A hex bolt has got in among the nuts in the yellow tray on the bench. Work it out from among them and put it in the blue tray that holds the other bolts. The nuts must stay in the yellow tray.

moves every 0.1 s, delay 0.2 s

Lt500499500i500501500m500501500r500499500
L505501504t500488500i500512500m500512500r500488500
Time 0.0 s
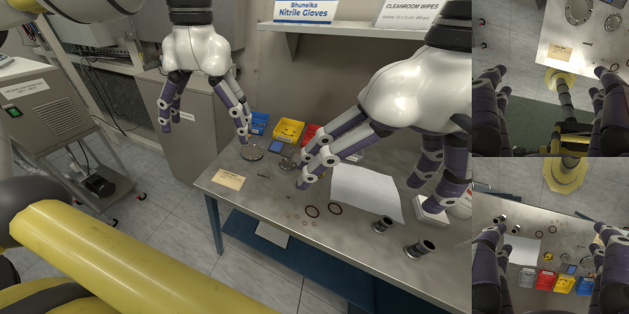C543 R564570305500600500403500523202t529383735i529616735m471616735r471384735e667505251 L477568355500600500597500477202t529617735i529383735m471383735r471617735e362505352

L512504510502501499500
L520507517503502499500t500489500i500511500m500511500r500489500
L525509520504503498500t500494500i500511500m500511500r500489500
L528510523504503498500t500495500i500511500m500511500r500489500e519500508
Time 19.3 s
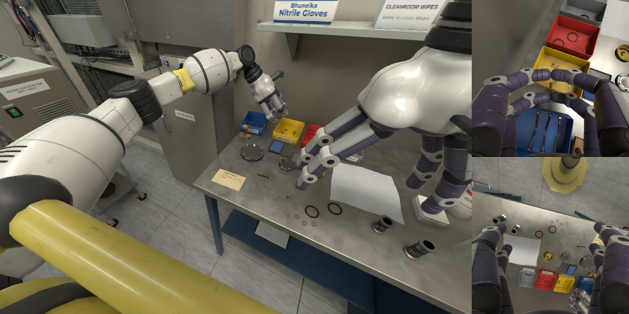C543 R564570305500600500403500523202t529383735i529616735m471616735r471384735e668505251 L557612451564577493489500401000t529512710i529489710m471487710r471513711e416562379

L473507517500493501500
L480509513499495504500
L487509508499498505500
L495505504500499504500
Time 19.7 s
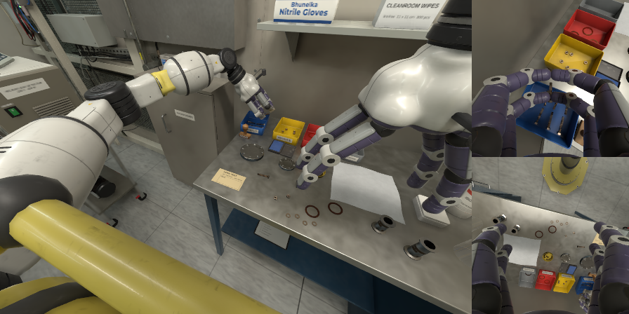C543 R564570305500600500403500523202t529383735i529616735m471616735r471384735e667505251 L542612461567574502503501400000t529512710i529489710m471487710r471513711e400562378

hold
hold
L499500500
hold
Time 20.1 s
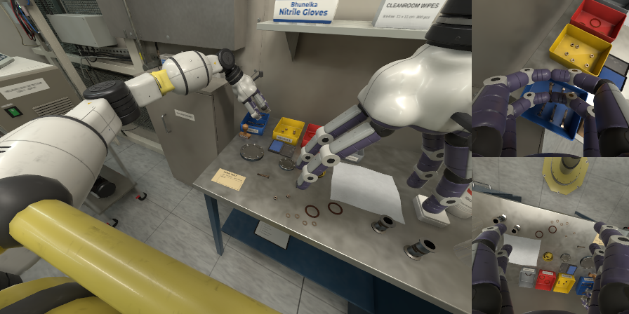C543 R564570305500600500403500523202t529383735i529616735m471616735r471384735e667505251 L538615463564577503505500400000t529512710i529489710m471487710r471513711e401562378

L500500500
hold
L500501500
L499507500500500501500
L499513499500499501500
L500518499
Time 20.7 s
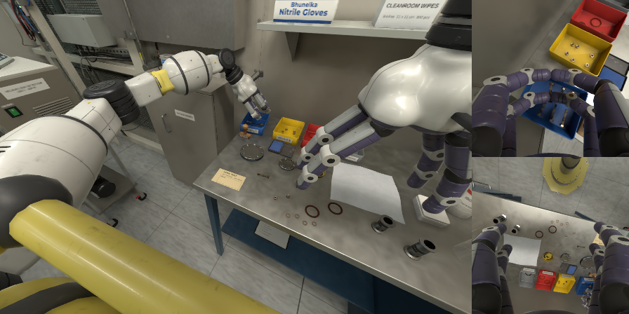C543 R564570305500600500403500523202t529383735i529616735m471616735r471384735e667505251 L538615463563577503505500400000t529512710i529489710m471487710r471513711e401561378

L499518500
L499516500500500500500
L500514500
L500510500
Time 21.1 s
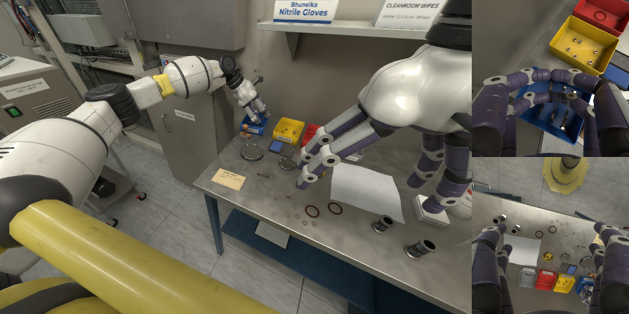C543 R564570305500600500403500523202t529383735i529616735m471616735r471384735e667505251 L538622463562578504506500400000t529512710i529489710m471487710r471513711e400564378

L500507500
L499504500
hold
hold
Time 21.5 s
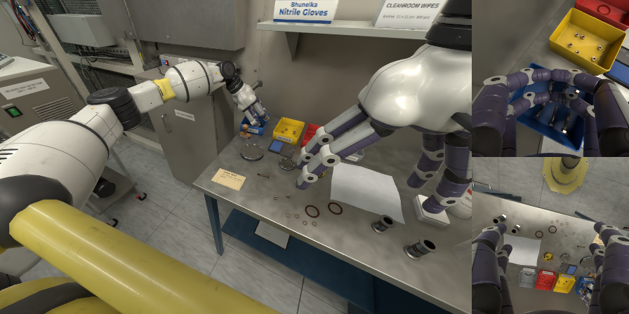C543 R564570305500600500403500523202t529383735i529616735m471616735r471384735e667505251 L538626463562578504506500400000t529512710i529489710m471487710r471513711e400567378

hold
Lt500501499i500500499m500501499r500498498
Lt500504500i500496500m500497500r500502499
Lt500507500i500492500m500494500r500506499
Lt500507501i500491501m500493501r500507501
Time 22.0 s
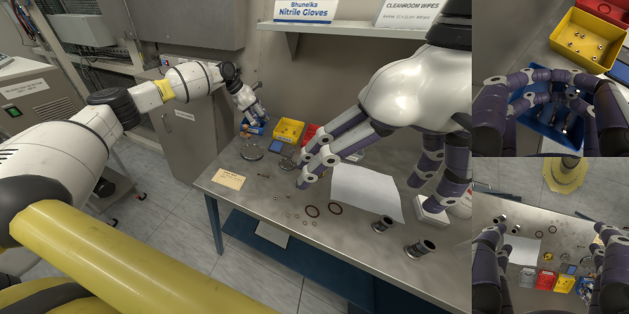C543 R564570305500600500403500523202t529383735i529616735m471616735r471384735e667505251 L537627463562578504506500400000t529512710i529489710m471487710r471513711e400567378

hold
hold
Lr500501500
hold
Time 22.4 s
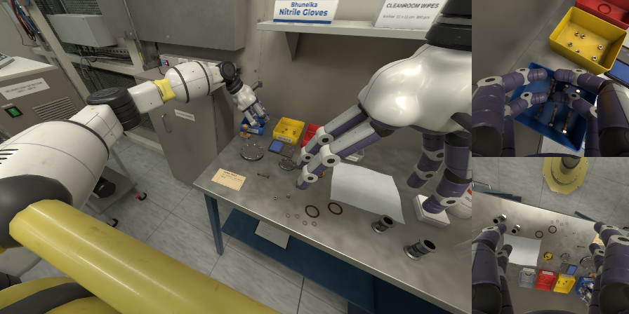C543 R564570305500600500403500523202t529383735i529616735m471616735r471384735e667505251 L537627463562578504506500400014t529520710i529481711m471481710r471519711e400567378

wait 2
L501496500
L501490501
L501483501
L500477500i500499500m500499500r500501500
L500470498500500500500t500512500i500487500m500487500r500513500
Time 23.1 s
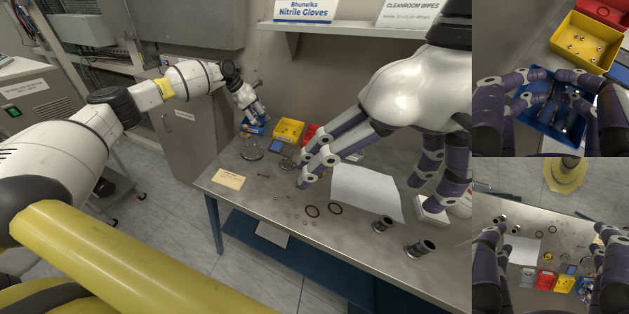C543 R564570305500600500403500523202t529383735i529616735m471616735r471384735e667505251 L538624463562578504506500400015t529521711i529480711m471480711r471520711e400566378

L499464497t500518507i500475516m500475516r500525516e498479499
L493465488t500526521i500475521m500474521r500526521
L486468475t500522522i500483517
L478479464i500488510m500487510r500512510
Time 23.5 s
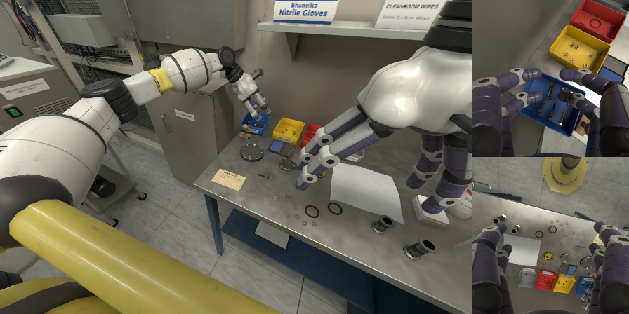C543 R564571305500600500403500523202t529383735i529616735m471616735r471384735e667506251 L537611462563578504506501400046t529534715i529463720m471463720r471537720e400561378

L475484460
L473489457
L474490456m500499501e458495488
L474490456t500502500e459496486
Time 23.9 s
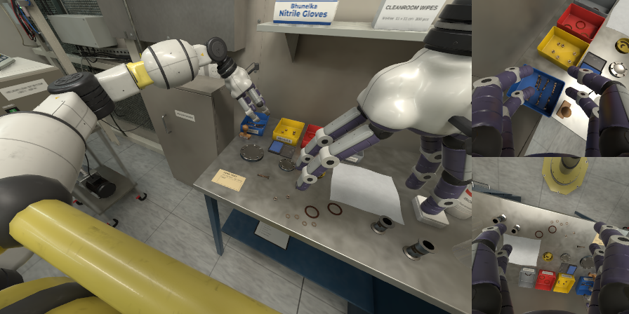C543 R564571305500600500403500523202t529383735i529616735m471616735r471384735e668506251 L528602446562578507508502400081t529552734i529446734m471446734r471554734e383555375

L475490458e465498487
L477491462e469498487
L480492467e476497489
L484494473e482498491
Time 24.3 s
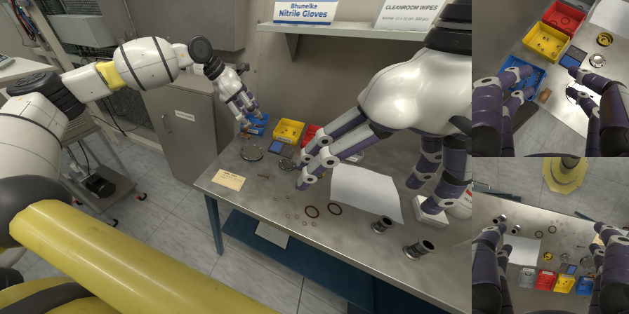C543 R564571305500600500403500523202t529383735i529616735m471616735r471384735e668505251 L517598428563578507508502400083t529554734i529446735m471446735r471554735e363553369

L487495477
L491497485
hold
hold
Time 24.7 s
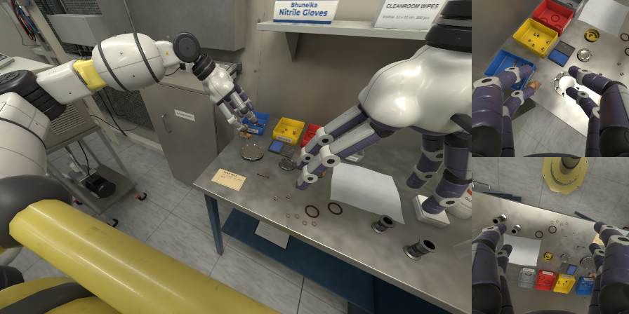C543 R564570305500600500403500523202t529383735i529616735m471616735r471384735e668505251 L510594416563578506507502400083t529554734i529446735m471446735r471554735e353551363

hold
hold
hold
L500500500
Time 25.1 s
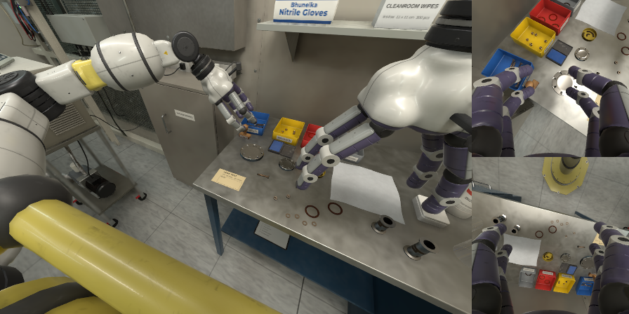C543 R564570305500600500403500523202t529383735i529616735m471616735r471384735e667505251 L510594416563578504506500400083t529554734i529446735m471446735r471554735e352551363

hold
hold
hold
hold
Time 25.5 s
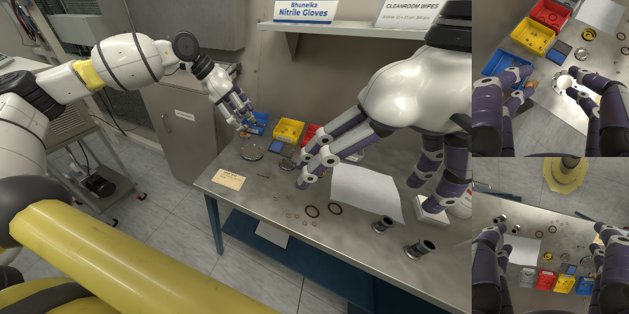C543 R564570305500600500403500523202t529383735i529616735m471616735r471384735e667505251 L510594416563578504506500400083t529554734i529446735m471446735r471554735e352551363

hold
hold
hold
hold
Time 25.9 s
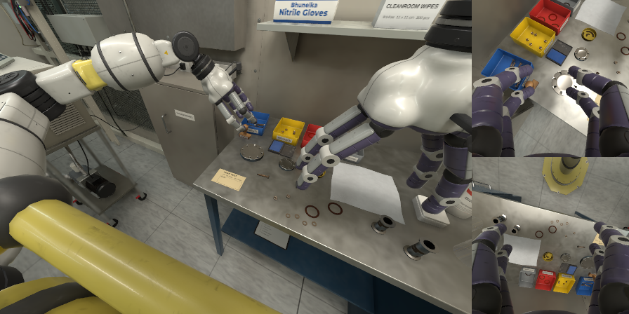C543 R564570305500600500403500523202t529383735i529616735m471616735r471384735e667505251 L510594416562578504506500400083t529554734i529446735m471446735r471554735e352551363

done
